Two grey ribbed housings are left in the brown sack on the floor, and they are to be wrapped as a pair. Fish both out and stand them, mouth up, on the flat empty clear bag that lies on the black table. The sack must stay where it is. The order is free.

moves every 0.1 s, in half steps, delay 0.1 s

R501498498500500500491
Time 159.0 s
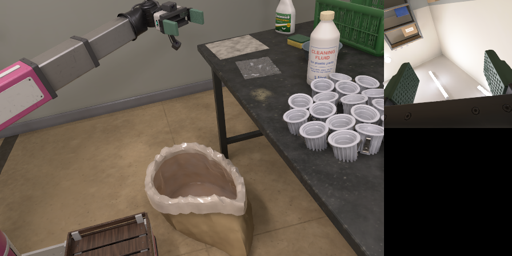C534 R493558475568507427574497568094e442557494

R498512499503500503500
R489532498508500506500
R479560499513498509500
R471586499518498514500
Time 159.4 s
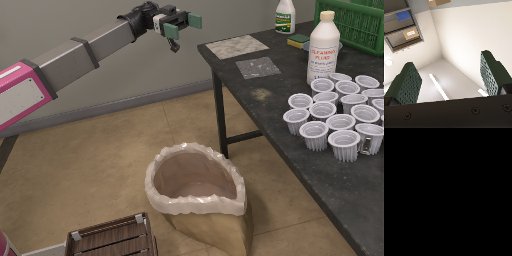C534 R491564475568513427573497568085e439561493

R463604501521498518500
R461612501523498519500
R461612501524498521500
R461612501524498521500
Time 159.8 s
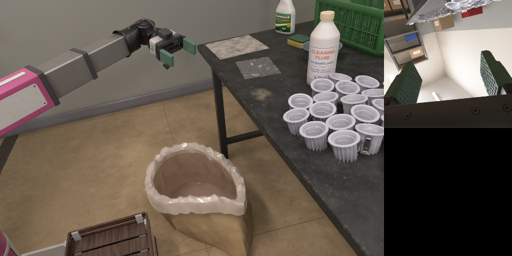C534 R483587475566532432573496568085e433572491

R461612501524496521500
R461612501524496521500
R461610501525498519500
R459610501525498519500
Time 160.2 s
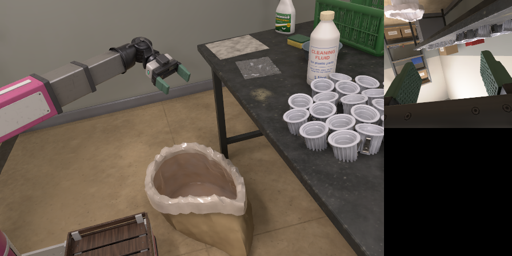C534 R474611476561552440572495569085e427585487

R460610503524498521500
R460610503524496521500
R460612503524496521500
R459610501525498519500
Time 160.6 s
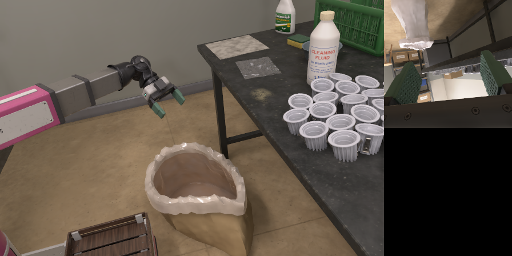C534 R466635476554569452571493570085e422598482

R460608503525498519500
R460608503523496519500
R460610503524496521500
R460610503525496521500
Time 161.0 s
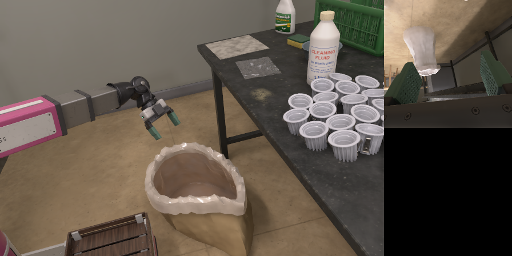C534 R457658477544583465571491570085e418612477

R458608504525496519500
R458606504523496519500
R458606506523498519500
R458608506525498519500
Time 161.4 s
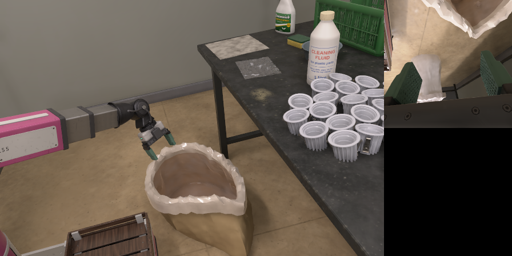C534 R448681478533593481571489570085e415628471

R458608504525496519500
R458606504523496519500
R460606505523496519500
R465606506523496517500
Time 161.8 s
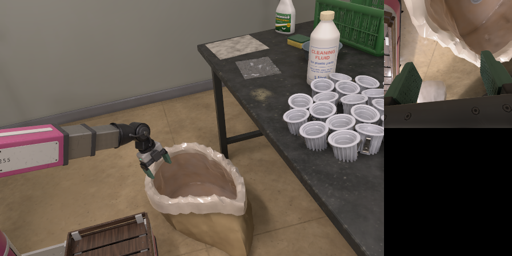C534 R439704479521598498571486569085e412645465

R472608505518498514500
R479608505513498511500
R487600507510498508500
R495584505505498505500
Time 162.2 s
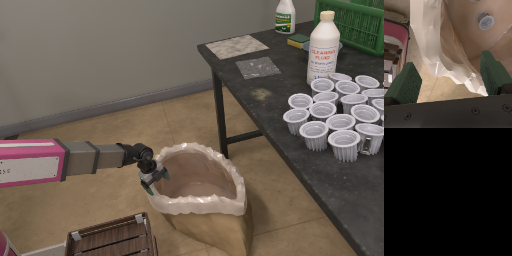C534 R435727480513599509571484569085e412665462

R501566504503500503500
R503550503
R502530501
R500512500
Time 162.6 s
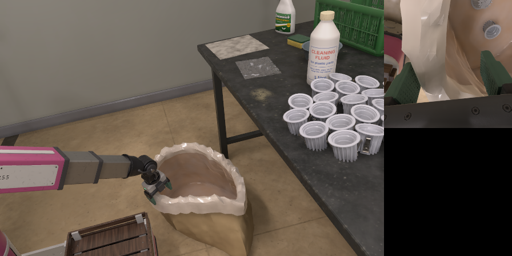C534 R435739481512599511571484569085e414675463

hold
hold
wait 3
R502496500
hold
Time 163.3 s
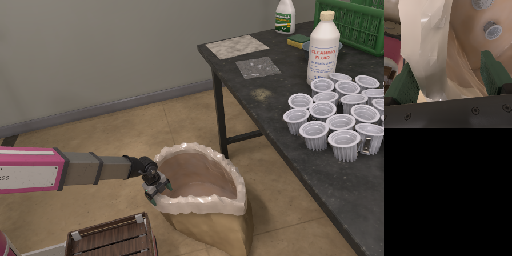C534 R435739481512599511571484569085e414676462

hold
R498498499500500500460
R492502494497500505460
R489504486494500508460
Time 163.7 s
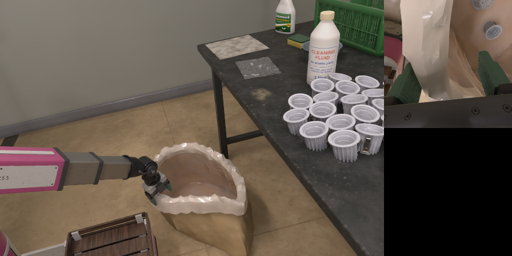C534 R434739481511599510571486569049e414676462

R491506490494500508460
R497504497497500503460
R500504500500500500493
R500502500500500500495
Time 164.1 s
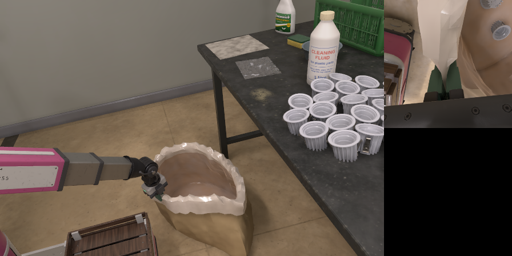C534 R433740479508599507572490569003e414677463

R500502500
R502502500
R502504500
R502500501
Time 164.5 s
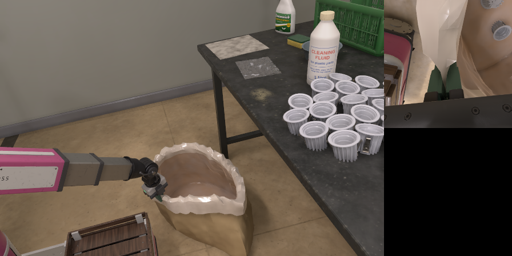C534 R433741479508599507572490569002e414677463

R511484510499500502500
R521466520495500505500
R534448529492500510500
R542436537491500513500
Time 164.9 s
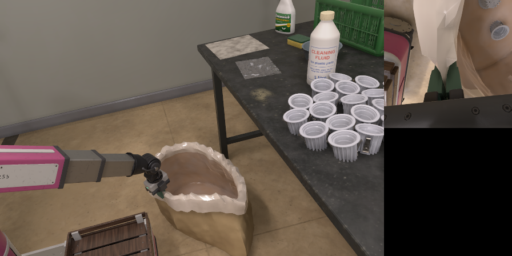C534 R437735483504600504572495569002e419672467

R547430542489500513500
R548432544489500513500
R549434544489500513500
R552438545489500513500
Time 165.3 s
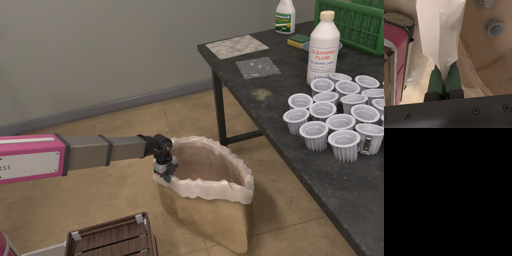C534 R447722492494600495572507569002e433661480

R555440549488500511500
R557444550488500511500
R558448552489500513500
R557452550489500513500
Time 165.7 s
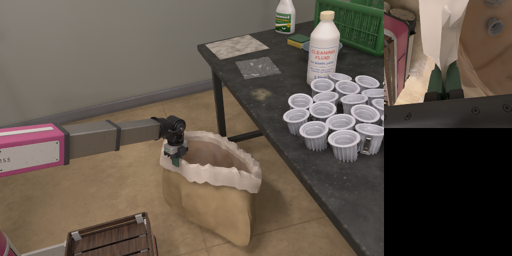C534 R459710503485598487571520568002e448652494

R547460542492500510500
R534472529494500508500
R518484514
hold
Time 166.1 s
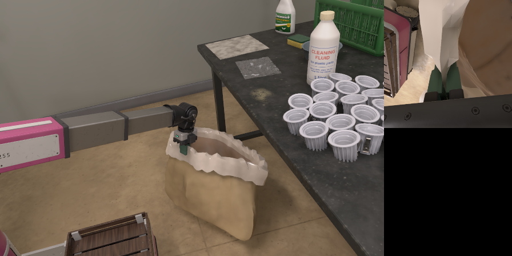C534 R466704509480596482569527567002e458648502

hold
hold
R500498500
hold
R494504493501500498500
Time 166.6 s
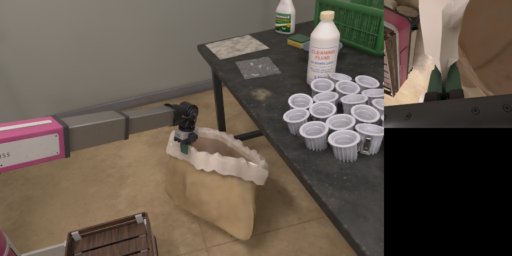C534 R466704509480596482569527567002e458648502

R481514482505500495500
R465526467508500492500
R452536454510500489500
R444544447511500487500
